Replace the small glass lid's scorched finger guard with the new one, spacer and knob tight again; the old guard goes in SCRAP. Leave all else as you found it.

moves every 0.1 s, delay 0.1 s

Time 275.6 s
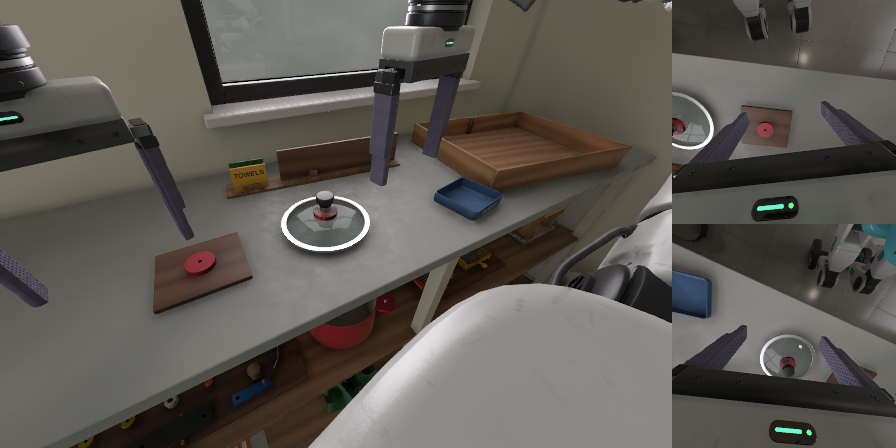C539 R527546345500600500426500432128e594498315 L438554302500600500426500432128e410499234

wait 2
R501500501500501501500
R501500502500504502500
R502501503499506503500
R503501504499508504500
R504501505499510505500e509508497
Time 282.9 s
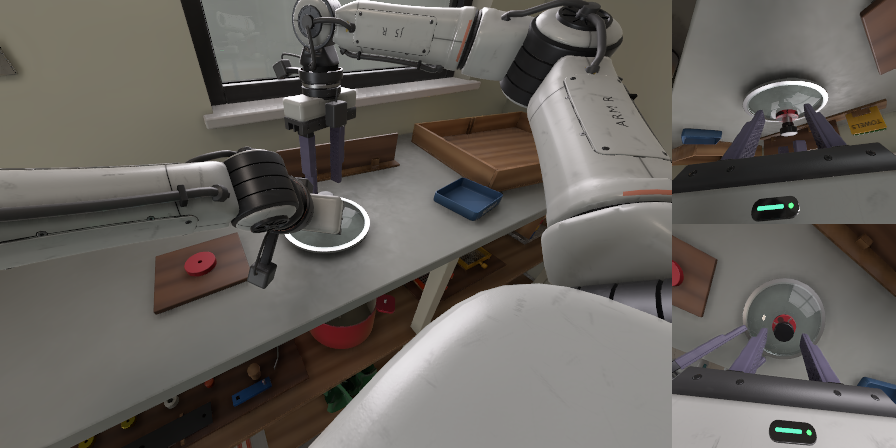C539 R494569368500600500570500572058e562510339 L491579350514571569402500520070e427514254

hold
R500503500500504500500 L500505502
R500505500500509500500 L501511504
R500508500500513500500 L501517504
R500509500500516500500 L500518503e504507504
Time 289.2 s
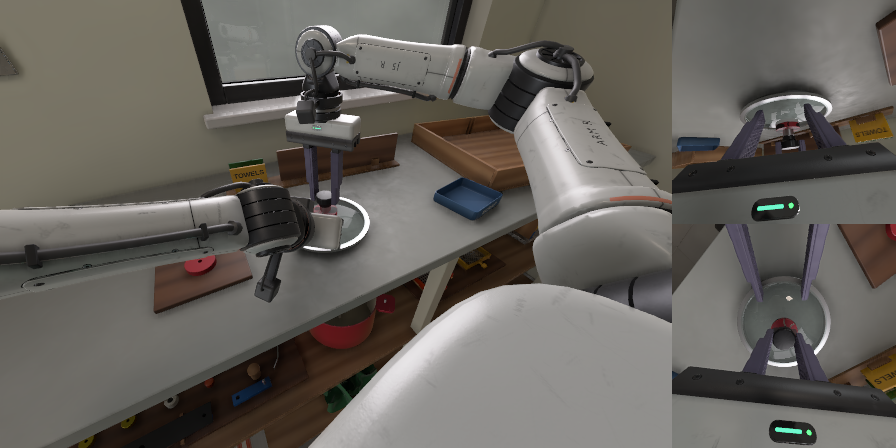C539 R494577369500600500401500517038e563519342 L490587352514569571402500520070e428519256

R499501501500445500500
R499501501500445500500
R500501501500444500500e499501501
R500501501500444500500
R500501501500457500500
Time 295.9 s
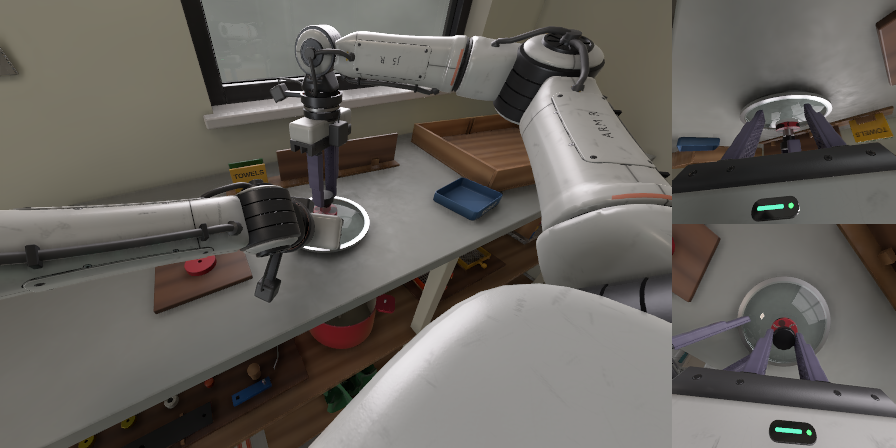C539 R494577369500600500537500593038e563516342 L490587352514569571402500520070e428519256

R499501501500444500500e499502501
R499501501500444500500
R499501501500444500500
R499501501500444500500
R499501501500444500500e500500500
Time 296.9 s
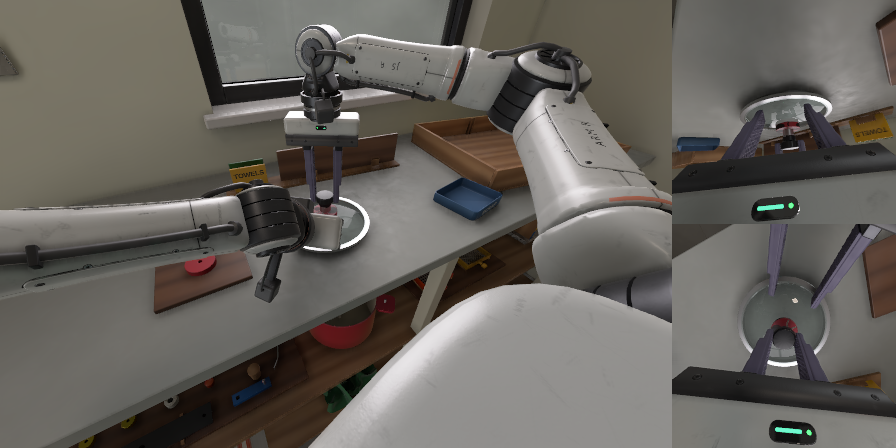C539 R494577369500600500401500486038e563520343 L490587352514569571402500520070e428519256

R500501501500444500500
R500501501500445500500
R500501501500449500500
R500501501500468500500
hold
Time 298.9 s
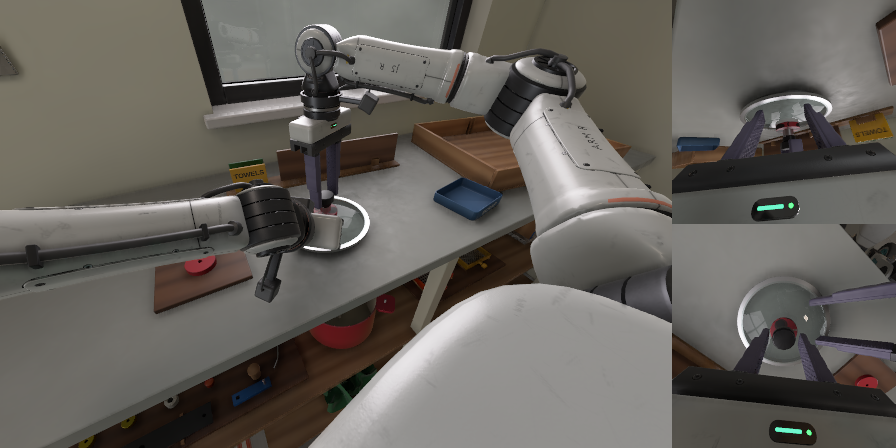C539 R494577369500600500432500427052e563520343 L491587352514569571402500520070e428519256

R500501501499555500500
R500502501500556500500
R500501501500556500500e499495499
R500501501500556500500
R500501501500555500500
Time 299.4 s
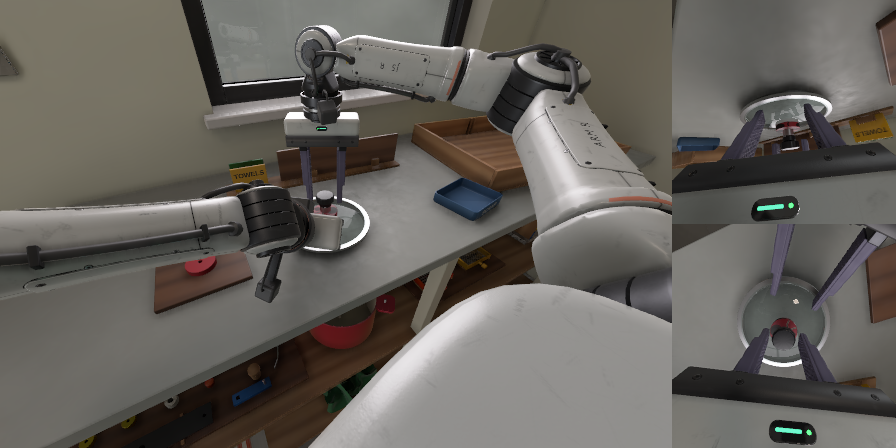C539 R494577369500600500402500522052e563519342 L491587352514569571402500520070e428519256

R500501501500555500500
R499501502500556500500e500494498
R499501501499556500500
R500500501500555500500
R500501501500555500500
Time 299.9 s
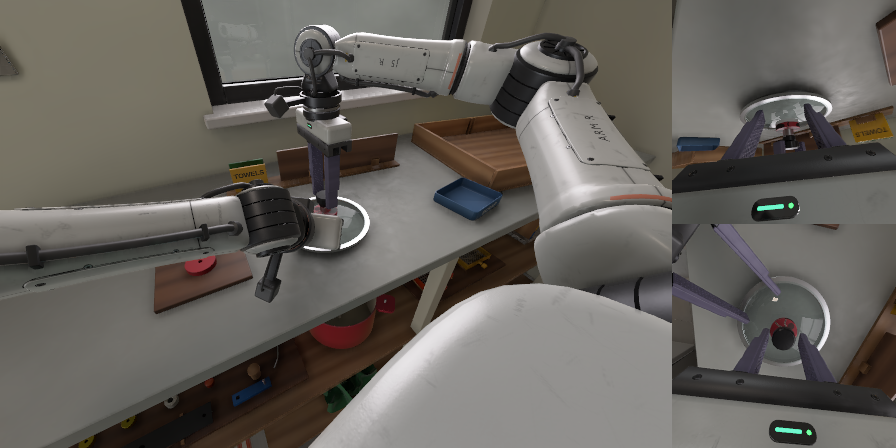C539 R493577369500600500470500595052e563517342 L491587352514569571402500520070e428519256

R500501501500556500500
R500501501500556500500e501495498
R500501501500555500500
R500501501500555500500
R500501502500556500500e500495498
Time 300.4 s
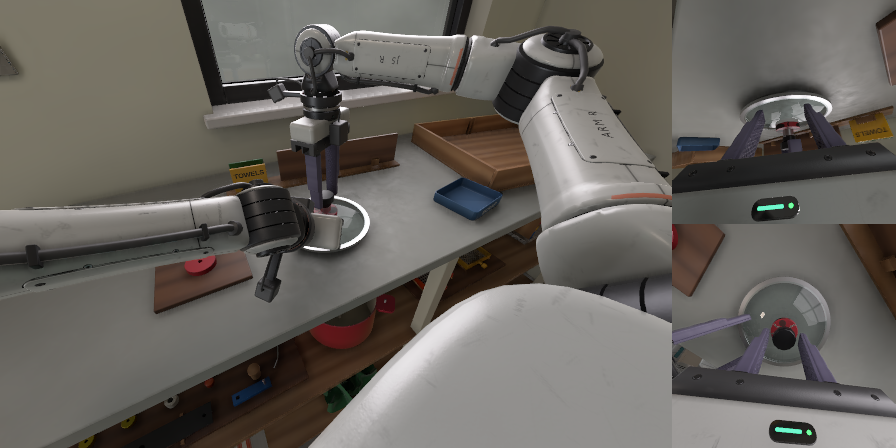C539 R494577369500600500567500575052e563515341 L491587352514569571402500520070e428519256

R500501501500556500500
R500501501500556500500
R500501501500555500500
R499501501500555500500e499493498
R499501501500556500500
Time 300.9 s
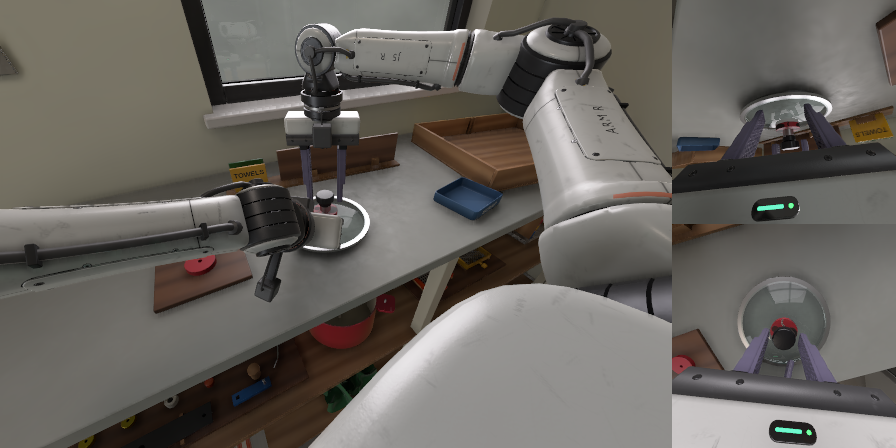C539 R494577369500600500598500480052e563512340 L491587352514569571402500520070e428518256

R500501501500556500500
R500502501500555500500
R500501501500555500500e498493498
R500501501499555500500
R500501501499551500500
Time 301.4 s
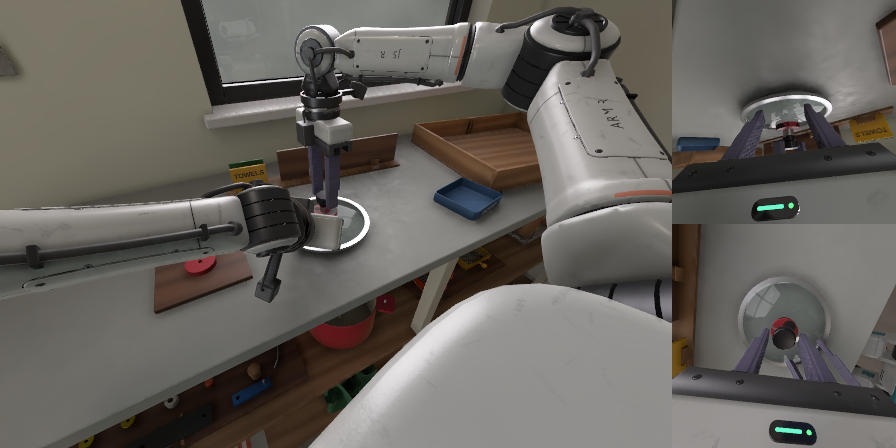C539 R494577369500600501532501405052e563510339 L491587352514569571402500520070e428519256

R500501502500532500500
R500501501500512500500
hold
hold
R500501501500500500460
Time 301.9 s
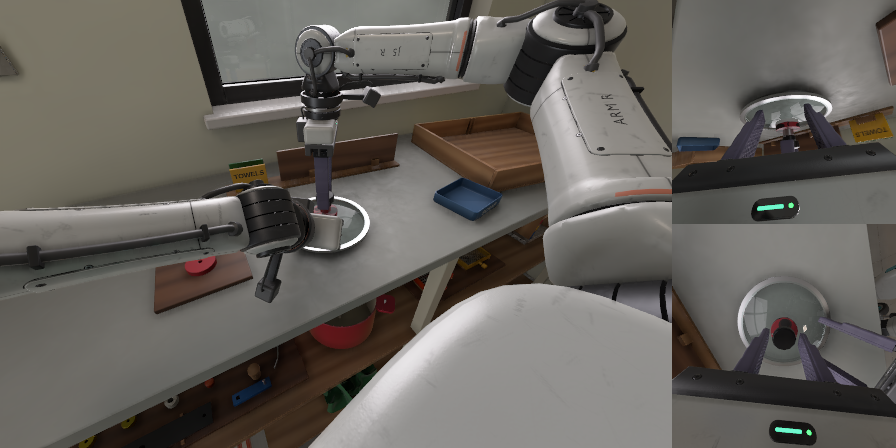C539 R494577369500600500493500400052e563509339 L491587352514569571402500520070e428519256

R500501501500500500460
R500501501500499500460
R500501501499499500460
R500501501499500500490
R500501501500500500490
R500501501499496500490
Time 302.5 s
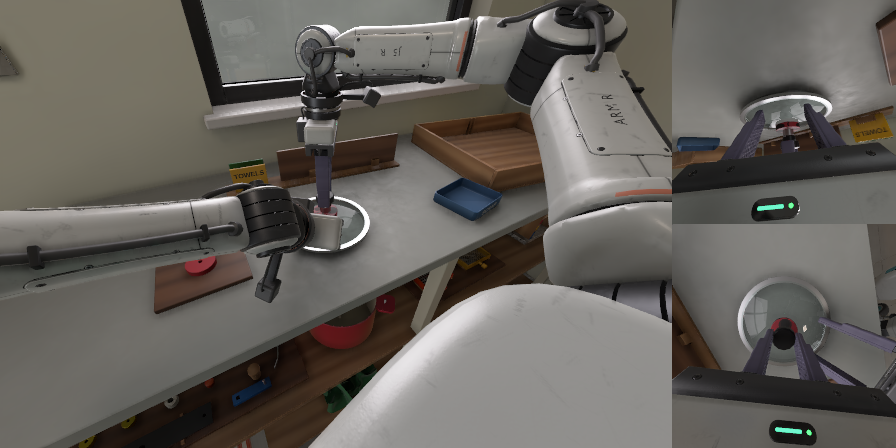C539 R494577369500600501493500400037e563509339 L491587352514569571402500520070e428519257

R500501501499477500500
R500501501499457500500
R500501501500447500500e499502501
R500501501500445500500
R500501501500444499500
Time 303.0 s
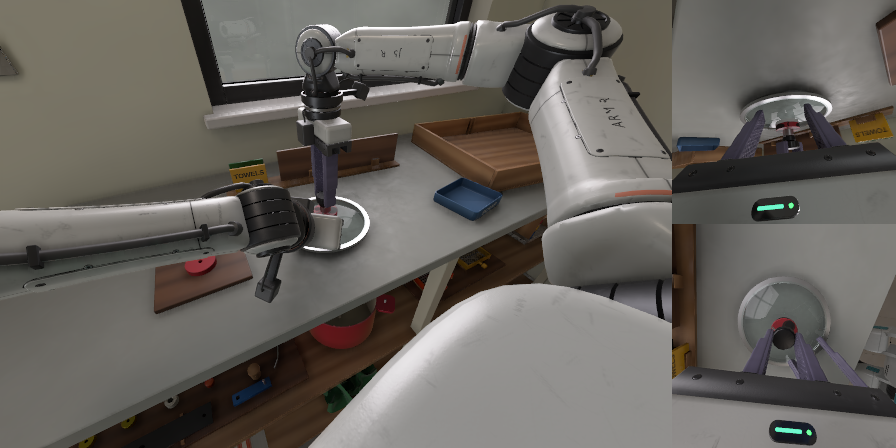C539 R494577369500600500563500422037e563511340 L491587352514569571402500520070e428519256

R500501501500444499500
R500500501500444500500
R500500501500444500500e499504502
R500500501500445500500
R500500501500445500500
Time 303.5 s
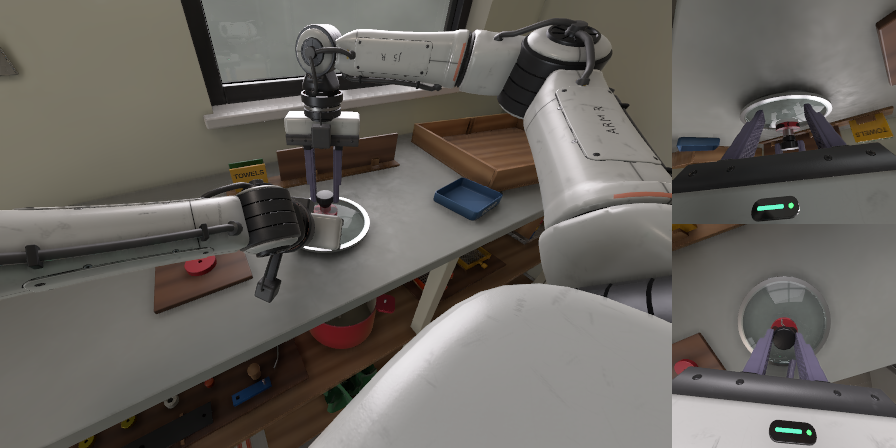C539 R494577368500600500599500515037e563514341 L491587352514569571402500520070e428519256

R499500501500444500500e499502501
R499500501500444500500
R499500501500444500500
R499500501500444500500
R499500501500445500500e499501500
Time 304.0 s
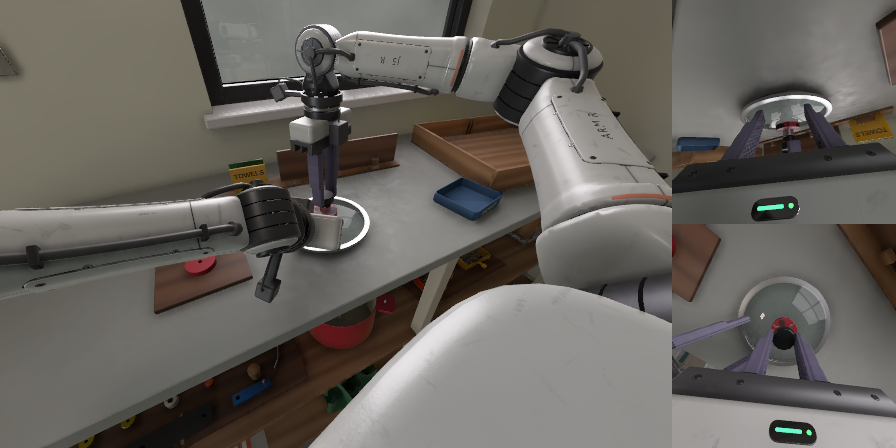C539 R494577369500600500536500593037e563517342 L490587352514569571402500520070e428519256

R499500501500445500500
R499500501500444500500
R499500501500444500500
R499499501500444500500e502502500
R499499501500444500500
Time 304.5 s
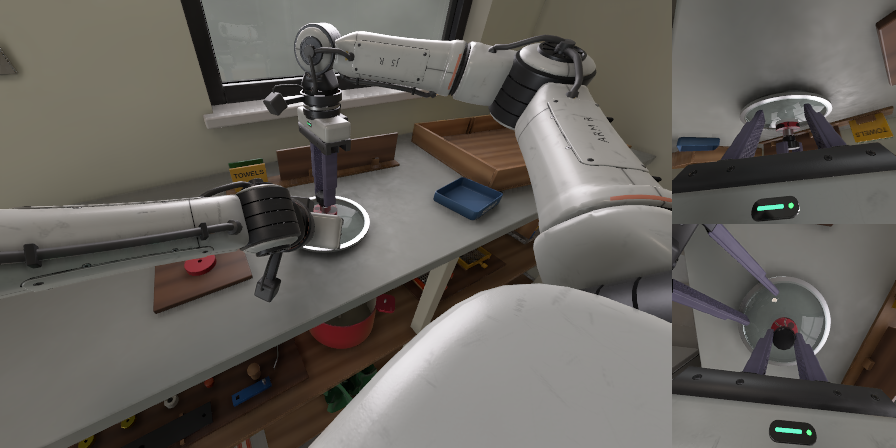C539 R494577369500600500438500578037e563518342 L490587352514569571402500520070e428518256

R499499501500445500500
R499499501500445501500
R499499501500444500500e501501500
R500499501500444500500
R500499501499444500500
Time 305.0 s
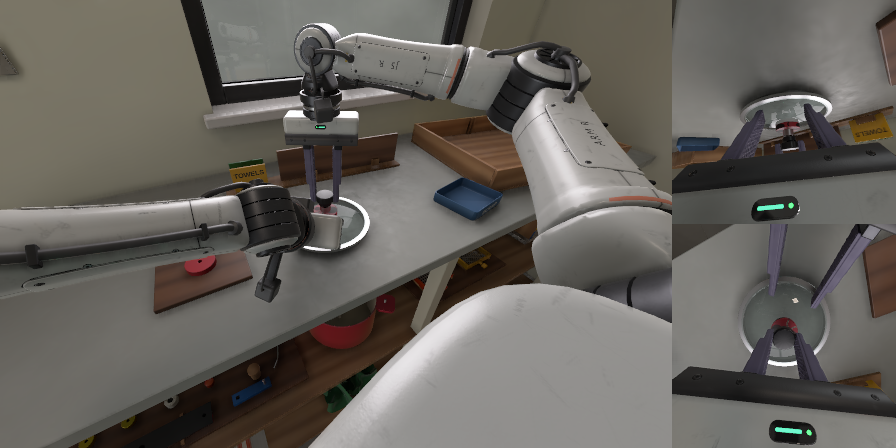C539 R494577369500600501400500496037e563519343 L491587352514569571402500520070e428518256

R500499501499444500500
R500499501500445500500e500500500
R500499501500449500500
R500499501499468500500
R500499501499488500500
